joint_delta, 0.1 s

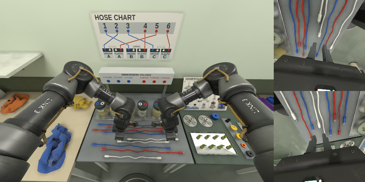R joints 88 14 -129 115 -66 -15 101, 387 -205 122, -1 -21 -98, 100 -2 0, 21. L joints 89 0 -128 107 -66 -9 105, 391 114 123, 0 21 -98, -100 2 0, 21. Torso joints 884. Base. Head 0 45. Camera 131 0 783, 71 0 -70, 0 -100 0

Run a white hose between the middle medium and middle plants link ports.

R453466479436492486491500 L453472473433492492481500 B500500500
